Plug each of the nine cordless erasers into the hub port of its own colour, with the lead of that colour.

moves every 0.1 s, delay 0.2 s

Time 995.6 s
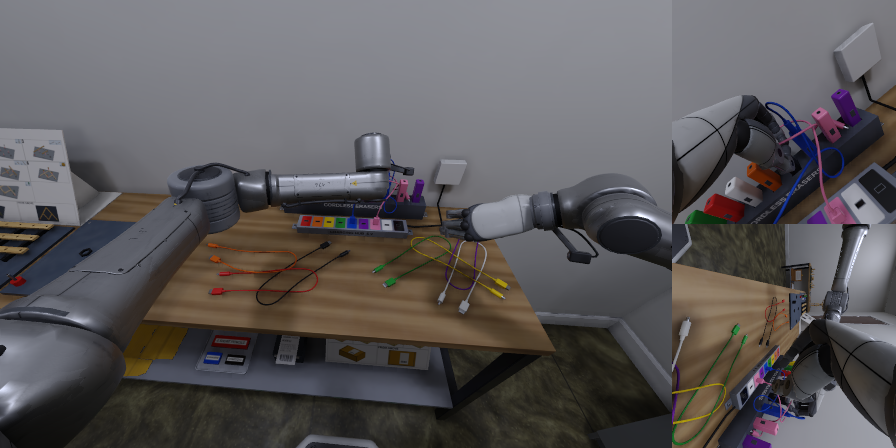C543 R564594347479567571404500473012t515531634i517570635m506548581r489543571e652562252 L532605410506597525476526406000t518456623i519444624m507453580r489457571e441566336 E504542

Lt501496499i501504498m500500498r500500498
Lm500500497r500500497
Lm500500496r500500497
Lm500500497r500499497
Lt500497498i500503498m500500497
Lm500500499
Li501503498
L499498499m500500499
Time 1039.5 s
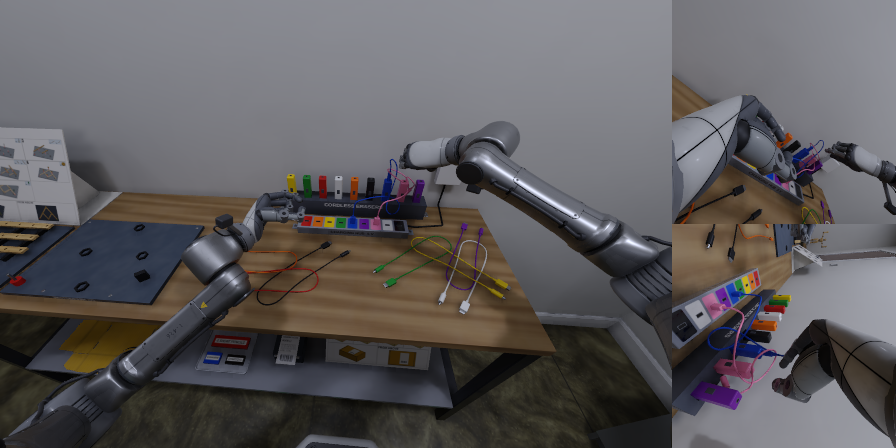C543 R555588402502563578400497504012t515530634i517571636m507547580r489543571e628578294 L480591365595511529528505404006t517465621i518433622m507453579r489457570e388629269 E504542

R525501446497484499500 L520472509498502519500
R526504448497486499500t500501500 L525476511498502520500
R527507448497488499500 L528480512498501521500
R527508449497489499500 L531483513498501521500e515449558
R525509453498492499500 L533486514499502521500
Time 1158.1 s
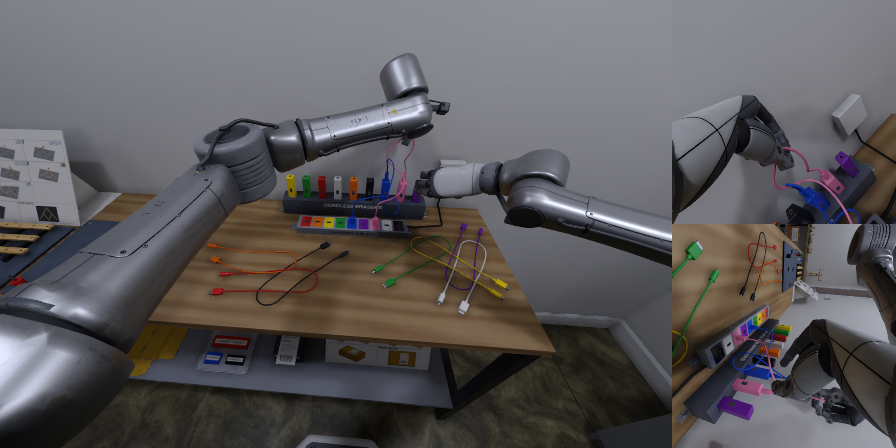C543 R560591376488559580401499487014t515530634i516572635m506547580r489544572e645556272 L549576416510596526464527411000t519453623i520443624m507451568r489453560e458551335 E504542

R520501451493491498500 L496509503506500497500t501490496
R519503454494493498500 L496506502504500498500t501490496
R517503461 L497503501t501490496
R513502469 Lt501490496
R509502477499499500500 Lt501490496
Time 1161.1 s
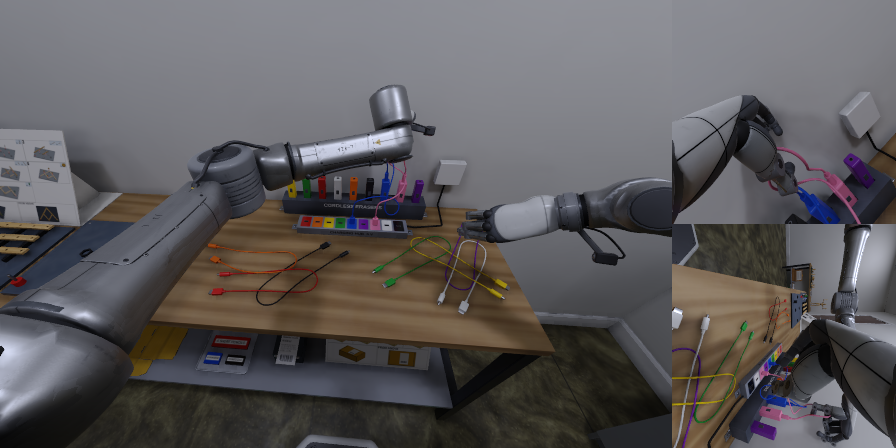C543 R573594346480567571404500473014t515530634i516572635m506547580r489544572e652540246 L547580419514593534464537414031t514482623i516417625m507453580r489457571e454557336 E504542

L498498499
L498497499
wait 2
L499498499
L499497499
L499496498
L499493498
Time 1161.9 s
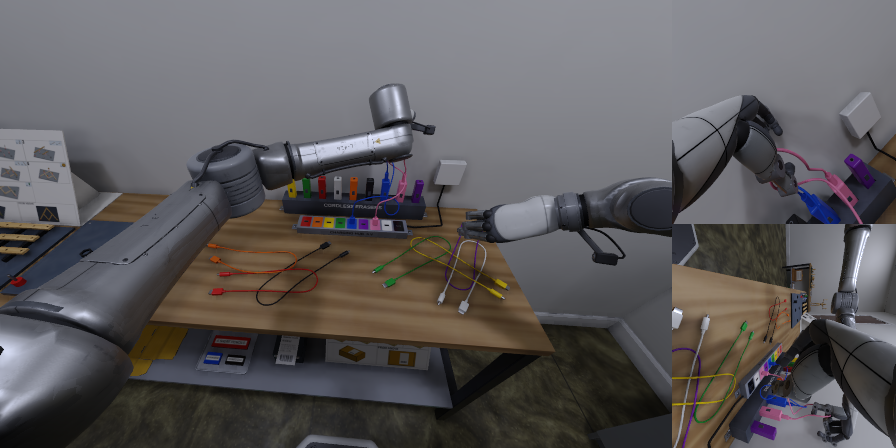C543 R573594346480567571404500473014t515530634i516572635m506547580r489544572e652540246 L547579419514593534464537414032t514483623i516417625m507453580r489457571e454557336 E504542

L499489498
L498481499
L498473498
L494460496500499500500e501476500
L490450492e496469500
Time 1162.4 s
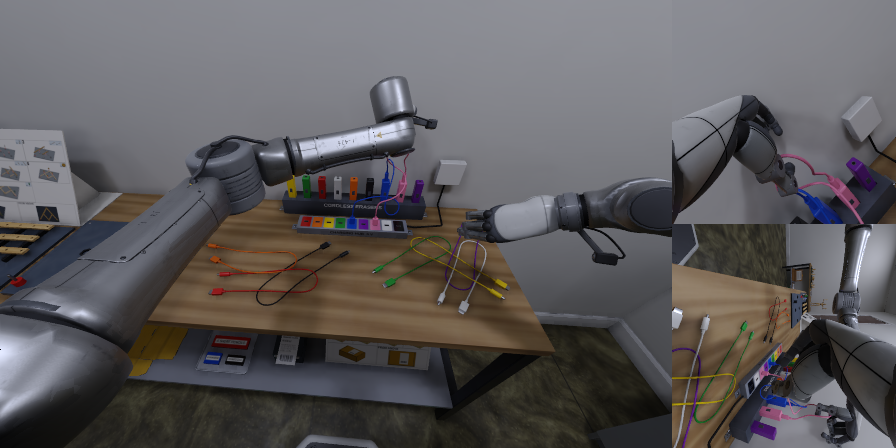C543 R573594346480567571404500473014t515530634i516572635m506547580r489544572e652540246 L547573419514593534464537414032t514483623i516417625m507453580r489457571e454553336 E504542

L479449486498496500500
L467457479496493501500
L456470473495491502500t500499500
R498499499 L451481470496492502500
L449491469496493501500e456494498
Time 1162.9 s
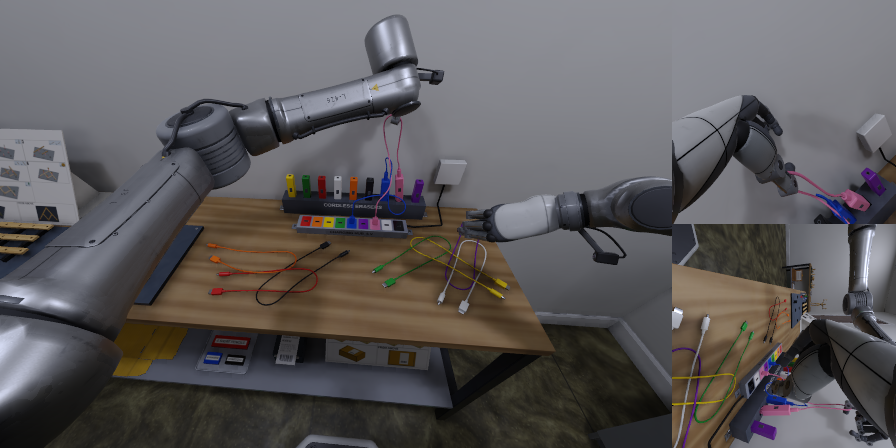C543 R573593346480567571404500473014t515530634i516572635m506547580r489544572e652540246 L537552412511594533470534411032t514483623i516417625m507453580r489457571e444540336 E504542

L448495469496494501500
L447497468496495501500
L447499467496496502500
L447501468497496502500
L448502469497497501500
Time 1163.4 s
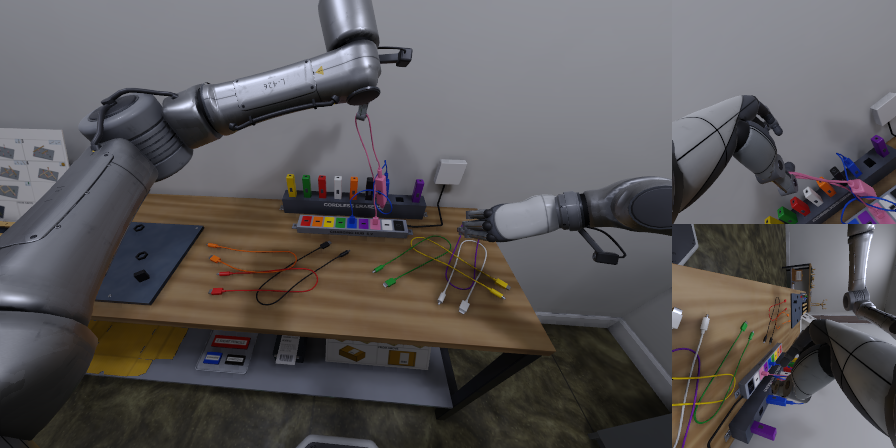C543 R573593346480567571404500473014t515530634i516572635m506547580r489544572e653540246 L512548396507595529480530407031t514482623i516417625m507453580r489457571e420539334 E504542

L454501472e460501486
L460498476498498501500t500500499e466496486
L469494480
L475492484498499501500t500502498
L482489489t500503498
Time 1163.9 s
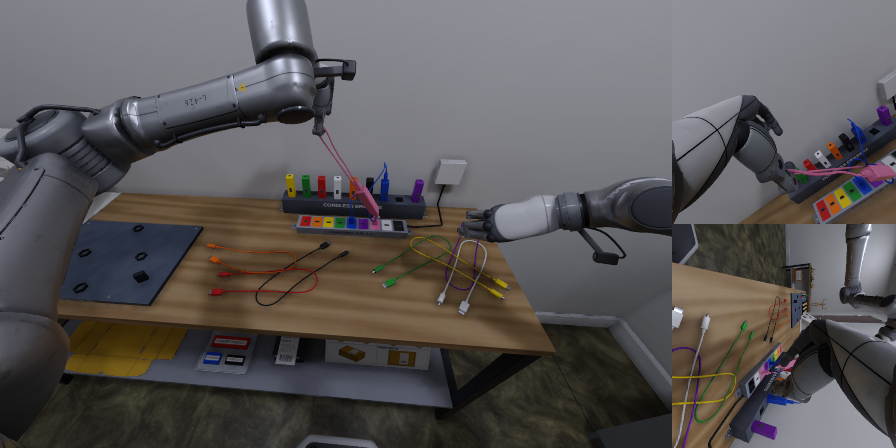C543 R573594345480567571404500473014t515530634i516572635m506547580r489544572e652539245 L490552383505596527484528405029t514480625i516417625m507453580r489457571e400542326 E504542

Lt500504497
Lt499505497
hold
Lt499506497
L493487496
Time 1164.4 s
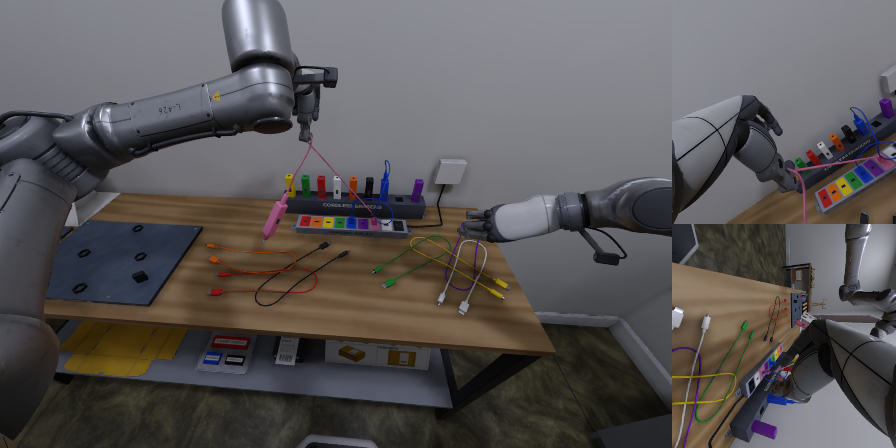C543 R573593345480567571404500473014t515530634i516572635m506547580r489544572e652539245 L486552380505596527485528405029t515480624i516417625m507453580r489457571e396542324 E504542

Lt499506497
hold
Lt500499500
L502503503t500497502
L502503501
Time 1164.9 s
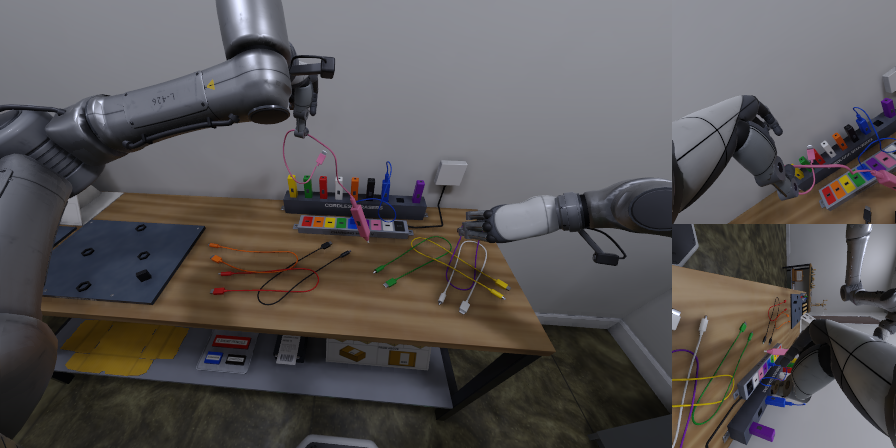C543 R574593346480567571404500473014t515530634i516572635m506547580r489544572e653540247 L486549381504596527485527405035t514486621i516417625m507453580r489457571e398540326 E504542

L501503498t500498501
L500503498
L501503499
L502503500
L502503500
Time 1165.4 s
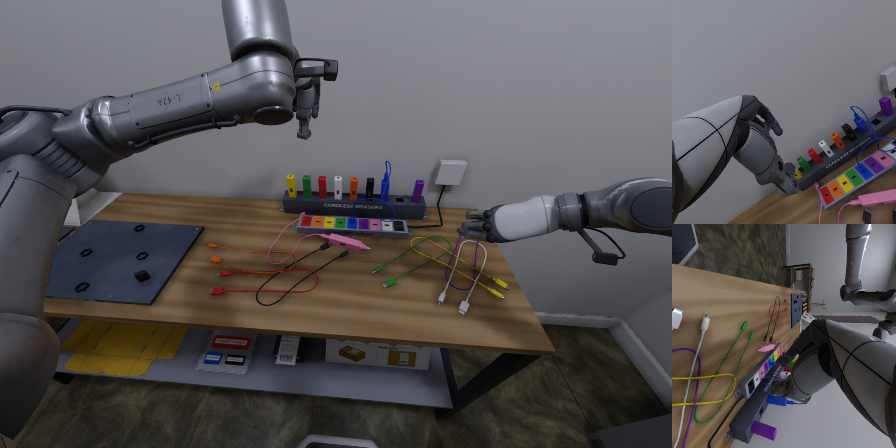C543 R574593346480567571404500473014t515530634i516572635m506547580r489544572e653540247 L487551381504597526484526405032t514483623i516417625m507453580r489457571e398541326 E504542

L501503499
L501503499
L501503499
L501503499
L501503499
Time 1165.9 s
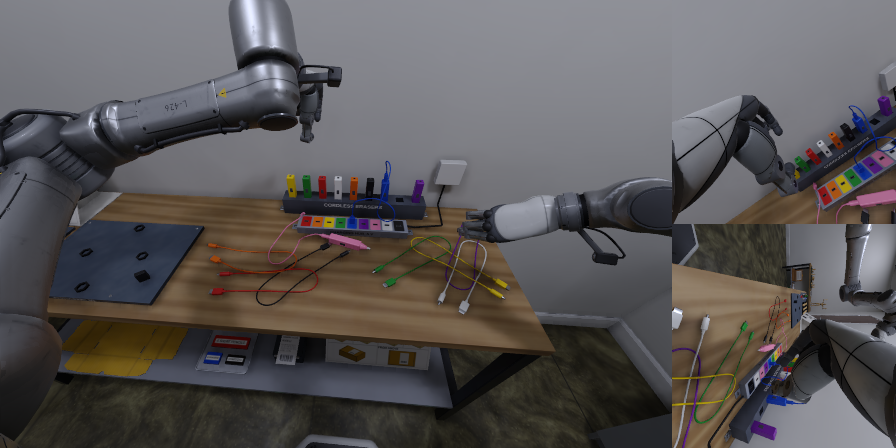C543 R574593346480567571404500473014t515530634i516572635m506547580r489544572e653540247 L488553381504597526484526405032t514483623i516417625m507453580r489457571e399542327 E504542

hold
hold
L499499499
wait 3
L494509502499505500500t501497499i501503499
L489521505499510500500t501493499i501506499
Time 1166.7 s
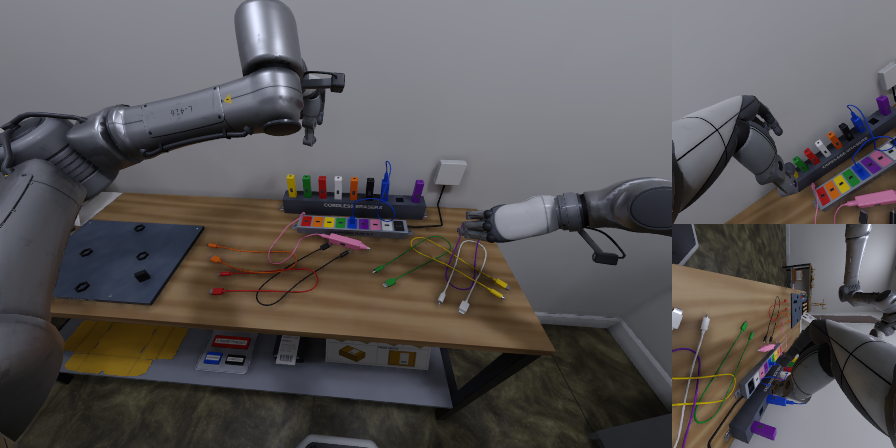C543 R574593346480567571404500473014t515530634i516572635m506547580r489544572e653540246 L489554381504597526484526405032t514483623i516417625m507453580r489457571e400543327 E504542

L484531508498514501500t502490499i501509499
L484534509497517501500t501490500i500505500
L485534509497519501500i500505500
L486532508497520500500t500498500i500504500
L487529507497520501500i500502500
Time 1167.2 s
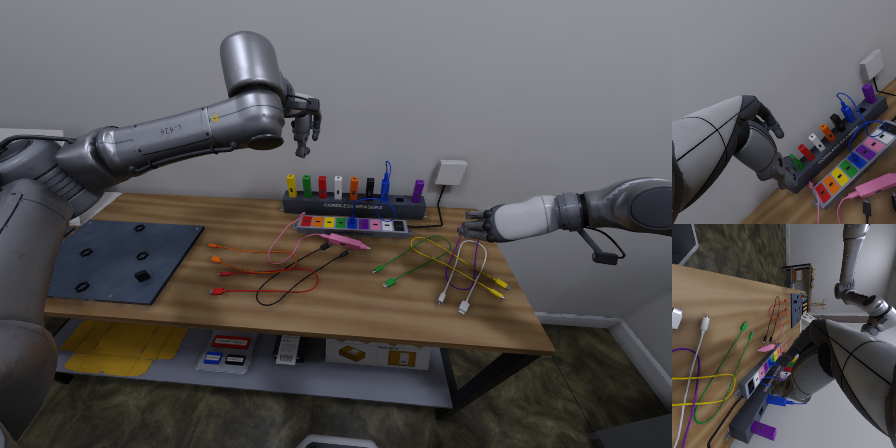C543 R574593346480567571404500473014t515530634i516572635m506547580r489544572e653540246 L484567385507598521464522409016t516472622i517425624m507453580r489457571e389553321 E504542

L488527507497520501500t500496499i501505498m500500499r500500499e488507491
L490526506498519501500t500499500i500502500m499500500r500500501e492504494
L490524506498519501500t500496499i501505499m500500499r500500499
L490524505498519502500t500501501i500499501m500500501r500500501
L491522505498519502500
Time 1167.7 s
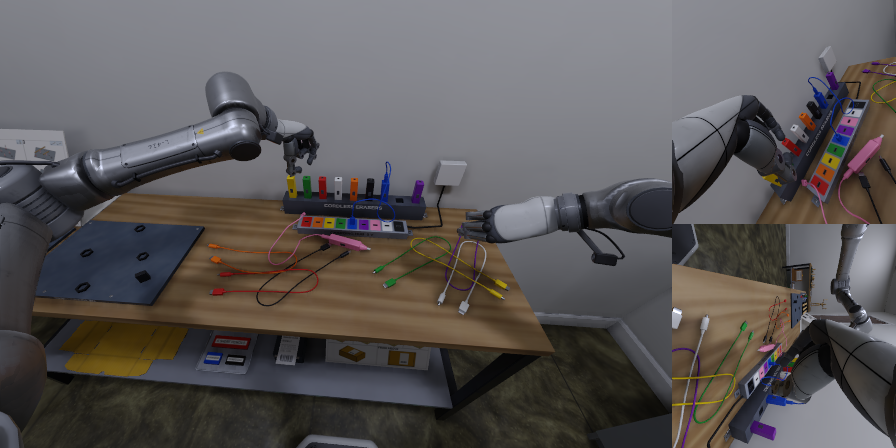C543 R574594346480567571404500473014t515530634i516572635m506547580r489544572e653540247 L478582389511599513434517427011t517469622i518430623m507453580r489457571e383557316 E504542

L492522504498519502500
L494521504498520502500t500501500
L494520503499520502500
L494520503499519503500
L494520503499519503500
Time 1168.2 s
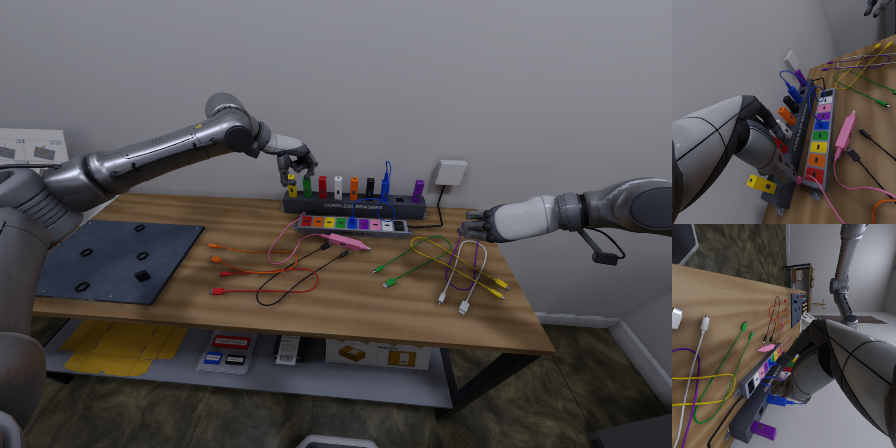C543 R574593346480567571404500473014t515530634i516572635m506547580r489544572e653540246 L475594391511599505413512453012t516469622i518429624m507453580r489457572e384559317 E504542

L495519503499519504500
L495519503500520503500
L496519502500520503500
L496520502500519504500
L497519501500519504500
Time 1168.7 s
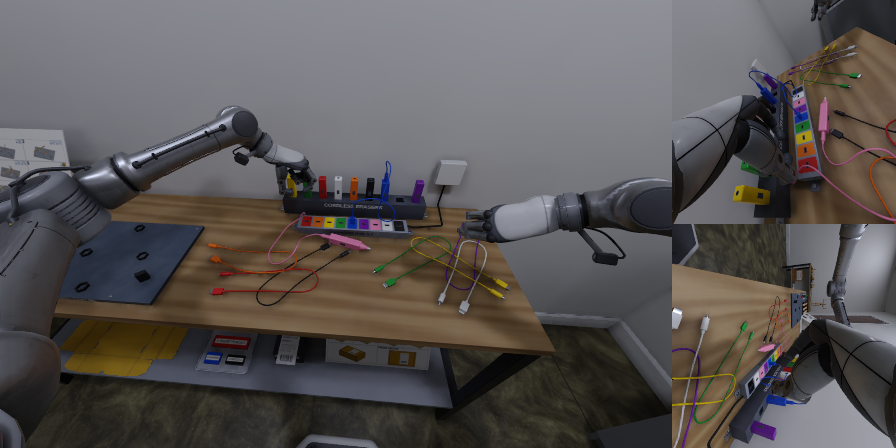C543 R574594346480567571404500473014t515530634i516572635m506547580r489544572e653540246 L472605393507600501401507485012t516470622i518429624m507453580r489457572e392564322 E504542

L497519501500519503500
L497519500500519503500
L498519500500515503500
L499517500501510502500
L499510499
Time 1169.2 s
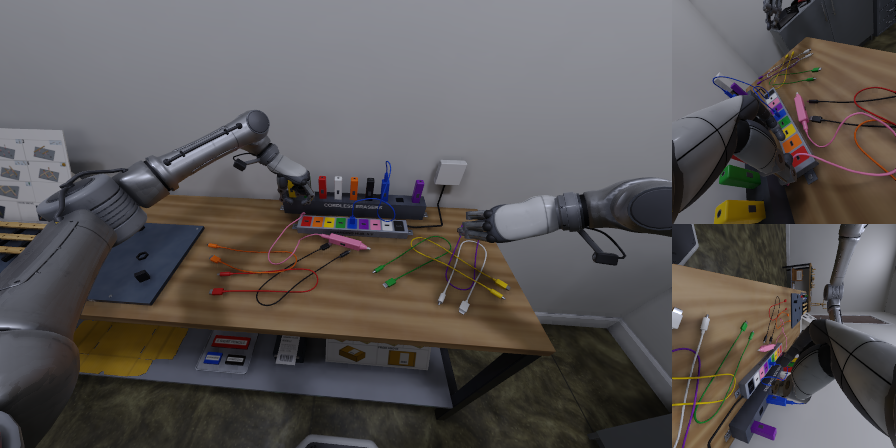C543 R574594346480567571404500473014t515530634i516572635m506547580r489544572e653540246 L470615394501600500402501519012t516470622i518429624m507453580r489457572e403567327 E504542

L498503499500501501500
hold
hold
hold
hold
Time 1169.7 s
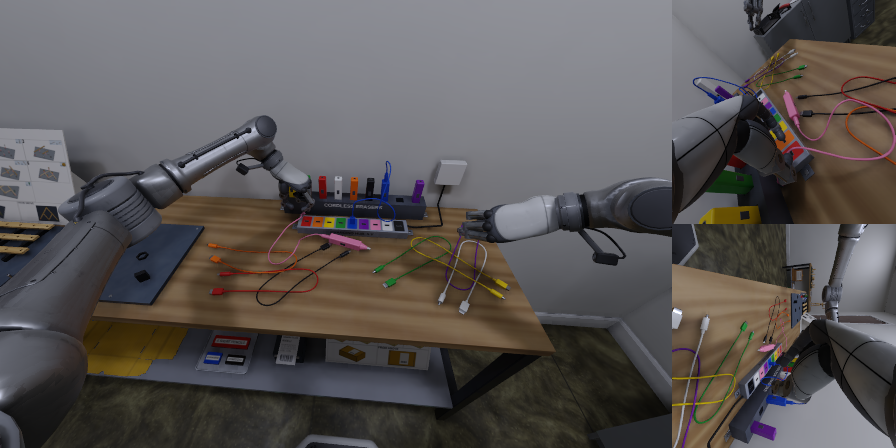C543 R574594346480567571404500473014t515530634i516572635m506547580r489544572e653540246 L470619394500600500403500524012t516470622i518429624m507453580r489457572e404568327 E504542

L500499499
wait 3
L501508498500503500500e506502501
L502516497500505499500e510507503
L502521497500506499500e511510502
L501520497501506500500e510509502
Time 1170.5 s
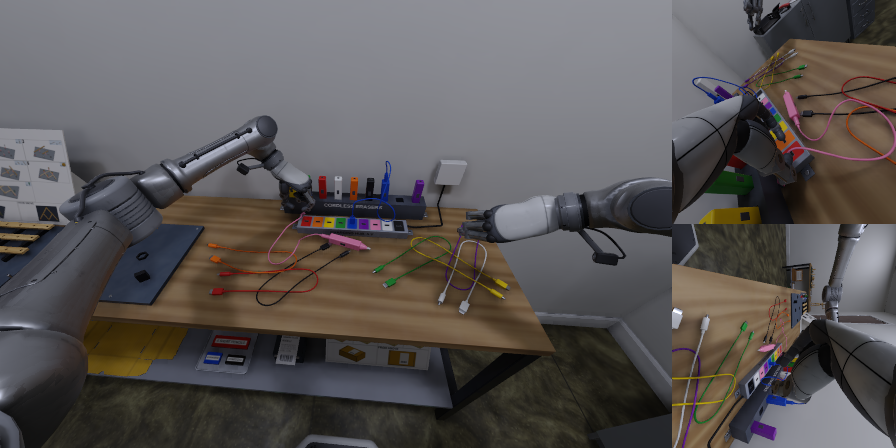C543 R574593346480567571404500473014t515530634i516572635m506547580r489544572e653540246 L471622394500600500404500528012t516470622i518429624m507453580r489457572e406569328 E504542

L501518497501504500500
L500514498
L499507499
hold
hold
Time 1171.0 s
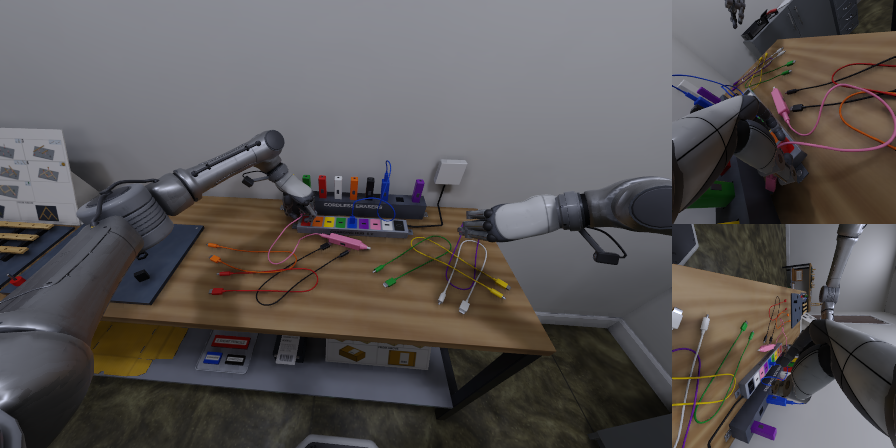C543 R574593346480567571404500473014t515530634i516572635m506547580r489544572e653539246 L471630393500600500406500533012t516470622i518429624m507453580r489457572e408573328 E504542

Lt500498500i500502500
Lt501495500i500505500
Lt501495500
Lt501495500i501505500
Lt501495500i501505500
Lt501495500i501505500
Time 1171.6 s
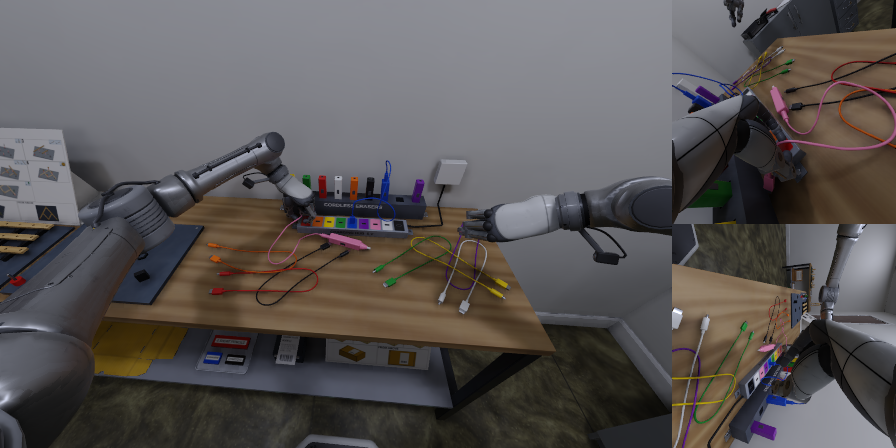C543 R574593346480567571404500473014t515530634i516572635m506547580r489544572e653540246 L471630393500600500406500533005t517464622i518434624m507453580r489457572e408573328 E504542

Lt501495500i500505500
Lt501495500i500505500
Lt501495500i500505500
Lt500499499i500502499
Lt500496499i501505498m500500498r500500498
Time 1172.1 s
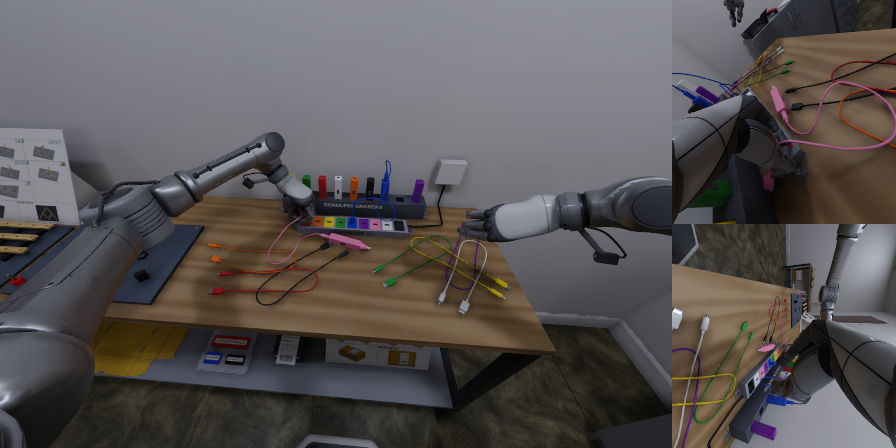C543 R574593346480567571404500473014t515530634i516572635m506547580r489544572e653540246 L471630393500600500406500533000t518456622i519442624m507453580r489457572e408573328 E504542

Lt500495498i501506497m500500496r500500497
Lt501494499r500500497
Lt500497499i500503499m500500497r500500497
L498499499m500500497r500500497
Li501502499m500500497r500499497
hold
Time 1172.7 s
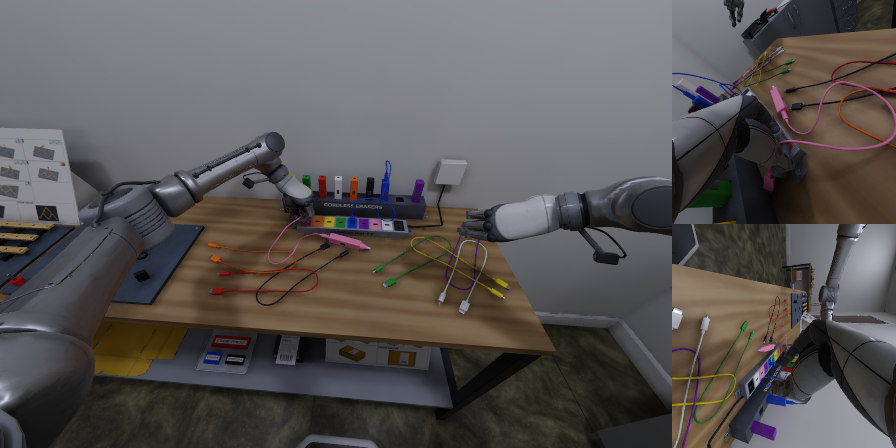C543 R574593346480567571404500473014t515530634i516572635m506547580r489544572e653540246 L471630393500600500406500533000t519456622i519443624m507453575r489457567e408573328 E504542

hold
L498499499
L494498499
L490497499t500498499
L485496500
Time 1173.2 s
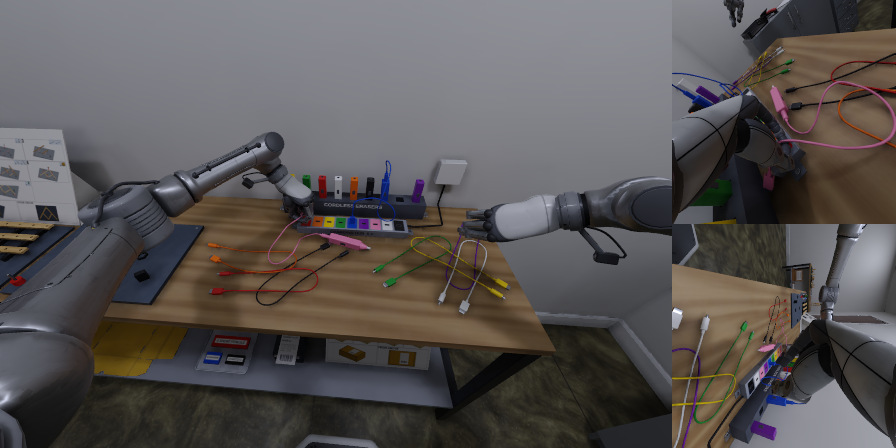C543 R573593346480567571404500473014t515530634i516572635m506547580r489544572e653540246 L470630393500600500406500533000t519456622i520443624m507453573r489456565e407573328 E504542

L480495500
L476495501t501496499i500504498
L474496501t501495498i500505497m500500499r500499499
L473497500m500499498r500499498
L472498499m500499497r500499498
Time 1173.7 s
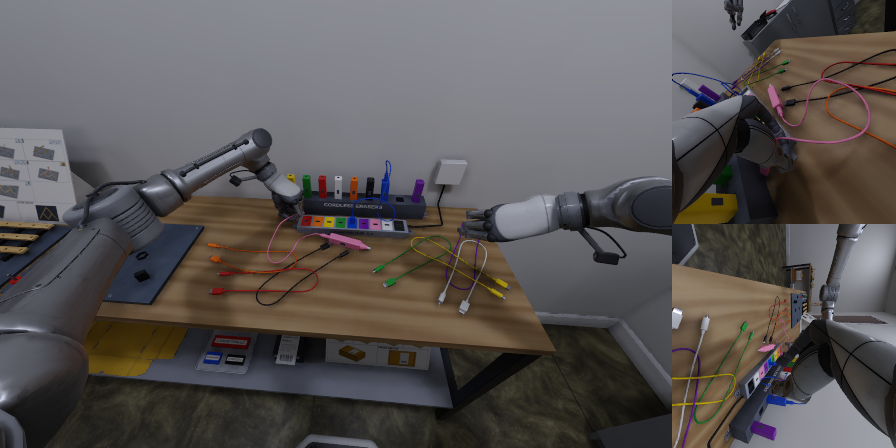C543 R574593346480567571404500473014t515530634i516572635m506547580r489544572e653540246 L459628394501600500406500533000t519455622i520443624m507453573r489455564e403572326 E504542

L463501497i501505498r500499498e487497494
L456504495t500495499e484498493
L460507492t500495499m500500499e483500491
L470509490
L480511487
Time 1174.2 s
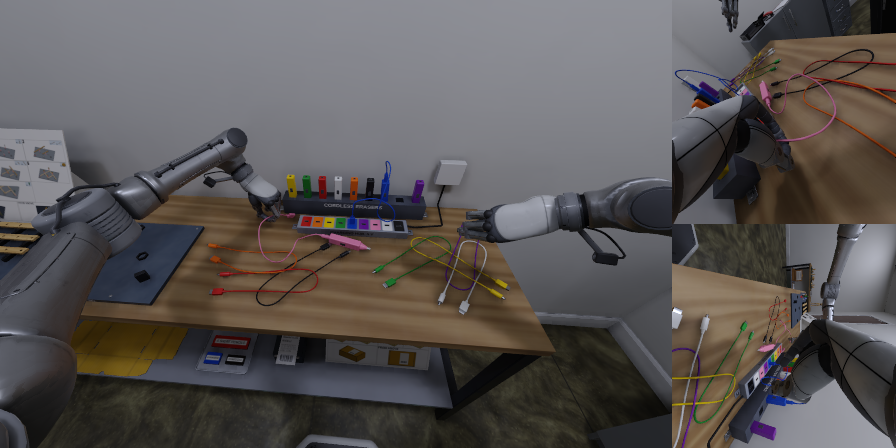C543 R574593346480567571404500473014t515530634i516572635m506547580r489544572e653540246 L442630392501600501406500533000t519455622i520443624m507452570r489454562e394571322 E504542

L485513485
L491514483
L496512483
L500509485
L502506489
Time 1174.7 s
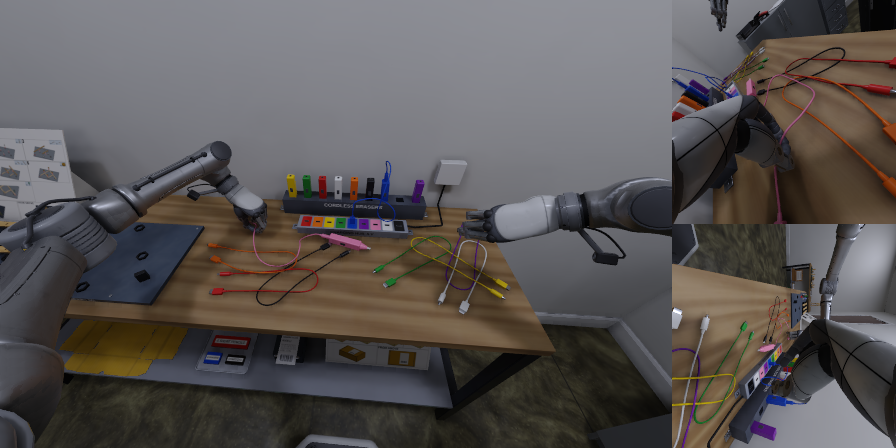C543 R574593346480567571404500473014t515530634i516572635m506547580r489544572e653540246 L436637385500600501406500533000t519455622i520443624m507452570r489454562e386575315 E504542

L502502494
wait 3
Lt500497498i500504498m500500501
Lt499504499i499496499m500502503r500502504
Lt498512500i499488500m500503506r500503507
Lt498514500i498486500m499500508r500502508
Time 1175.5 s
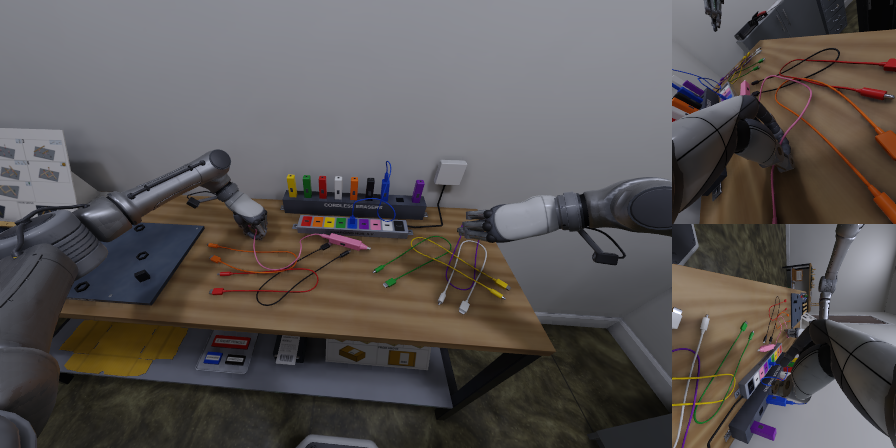C543 R574593346480567571404500473014t515530634i516572635m506547580r489544572e653540246 L436638383500600500406500533000t519456622i519443624m507452570r489454562e384576314 E504542

Lm499499506
Lm500499504
hold
hold
hold
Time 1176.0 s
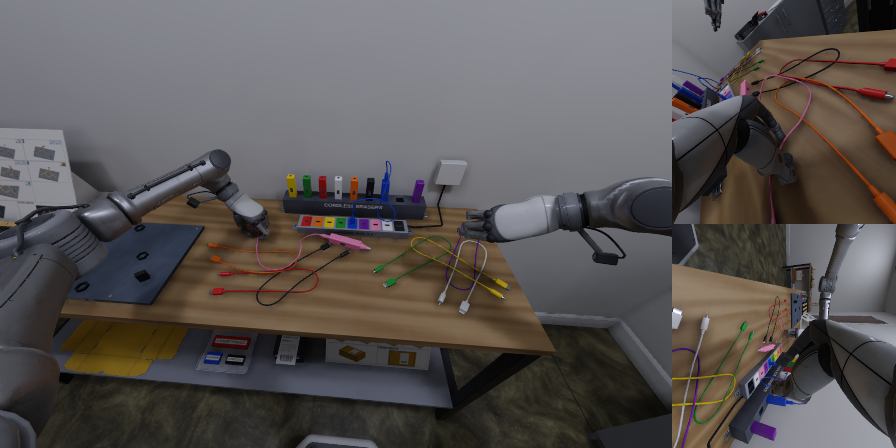C543 R574593346480567571404500473014t515530634i516572635m506547580r489544572e653540246 L436638383500600500406500533013t516470622i518428624m507453580r489457571e384576314 E504542

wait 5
L499498499
L497495499
L496491500
L495486501
L494481501
L493477502
L492477502
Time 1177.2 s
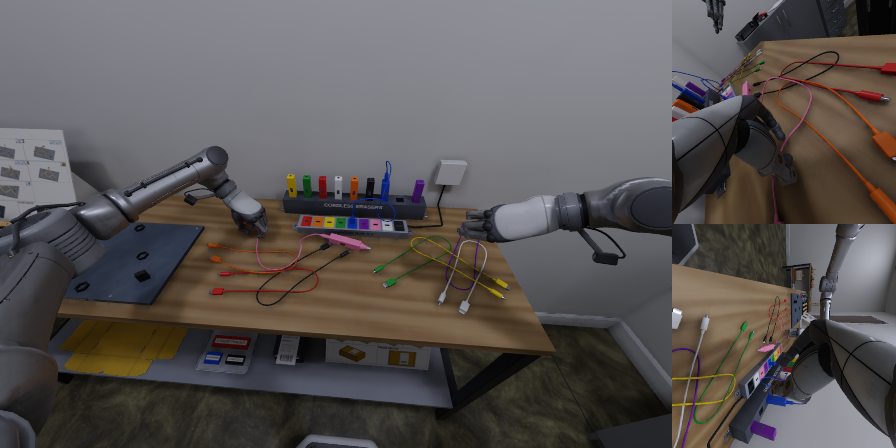C543 R574593346480567571404500473014t515530634i516572635m506547580r489544572e653540246 L434633383501600500406500533013t516470622i518428624m507453580r489457571e383573314 E504542

L493479501
L495484501
L497491500
hold
hold
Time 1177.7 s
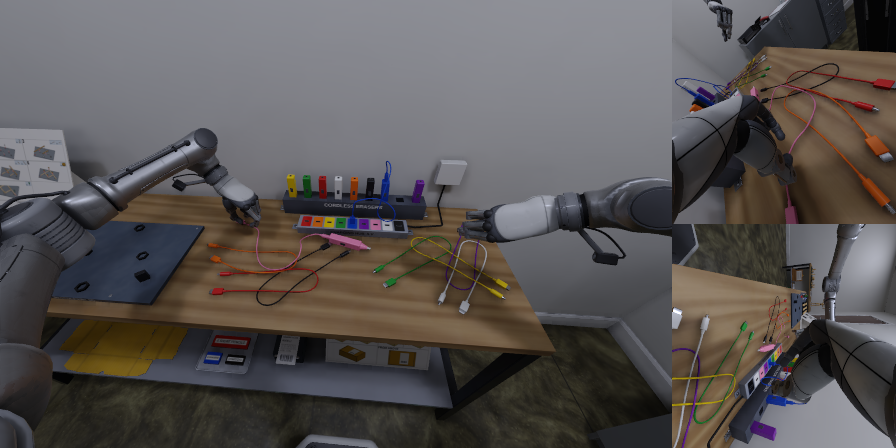C543 R574593346480567571404500473014t515530634i516572635m506547580r489544572e653540246 L432625384500600501406500533013t516470622i518428624m507453580r489457571e382569314 E504542

hold
R486499500t500499500i500501500 L495495504500495500500
R471499501 L490490510500490500500e500492502
R455500503e495514532 L485486516500485500500
R446500503 L484486517500482500500
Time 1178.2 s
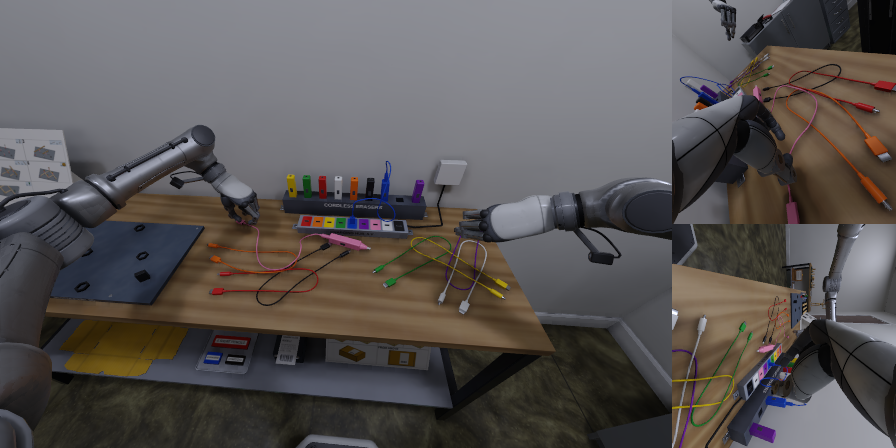C543 R568593346480567571404500473015t515529634i516573636m506547580r489544572e652541250 L430623387500600500404500527013t516470622i518428624m507453580r489457571e381568314 E504542

R441499503 L485487516500480500500
R440498502 L487489513500479500500
R440499503 L489491512501480500500
R441499503 L490493511501480500500
R441500503 L490495510501480500500
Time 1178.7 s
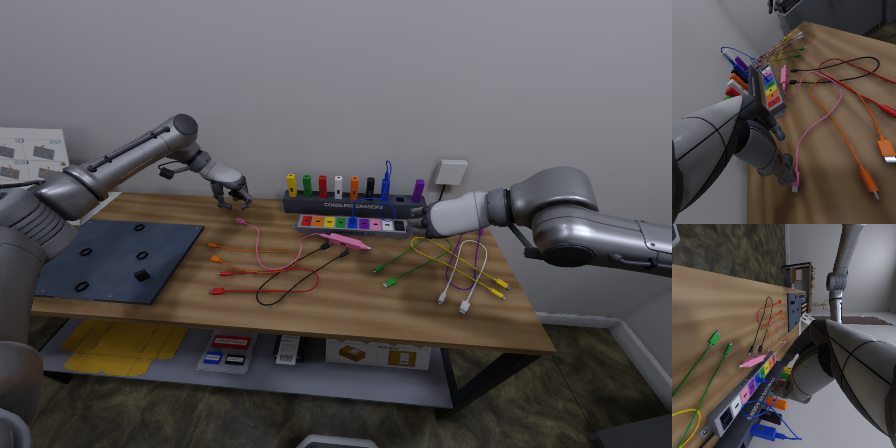C543 R540593348480568571404500473015t515529634i517573636m506547580r489544572e646556273 L423617395500600500400500493013t516470622i518428624m507453580r489457571e378564312 E504542

R441499503 L491497509500480500500
R441499503 L491498508500480500500e493495494
R442499503 L493499507501480500500
R442500503 L494499506501480500500
R444499503 L494501505501480500500
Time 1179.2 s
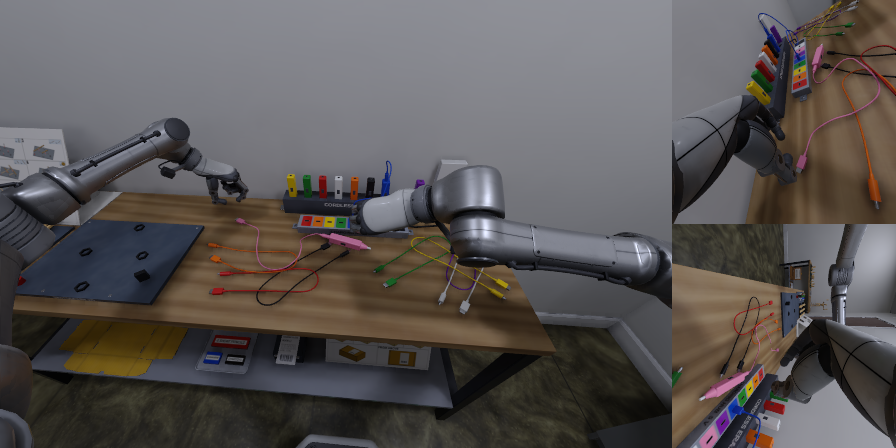C543 R507594351480568571404500473015t515529634i517573636m506547580r489544572e625574298 L418616400500600500411500455013t516470622i518428624m507453580r489457571e374562307 E504542

R452500502 L495502505500480500500
R462500501 L495504505500480501500
R473500501 L497505505501480500500
R482499501 L498507504501480500500
R491499499 L498510502501480500500
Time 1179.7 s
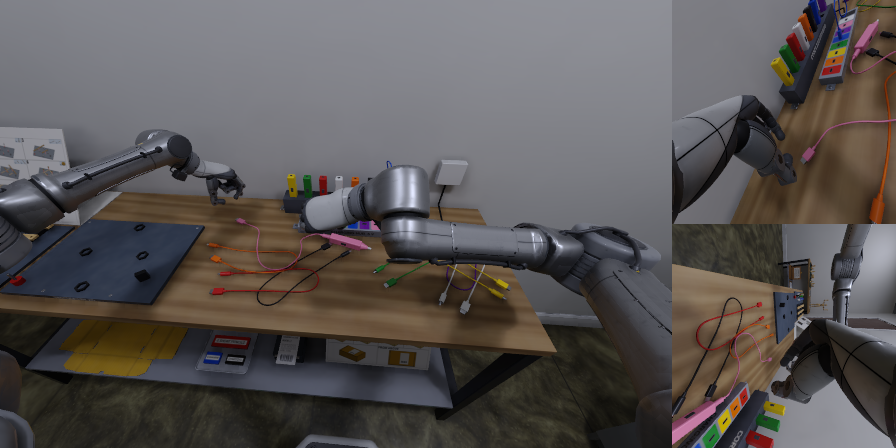C543 R487594352480567571404500473015t515529634i517573636m506547580r489544572e604580312 L415618403500600499429500429013t516470622i518428624m507453580r489457571e370561303 E504542

R497499499 L498513502500480501500
L499515501500484500500
L500515500500489500500
L500510499
hold
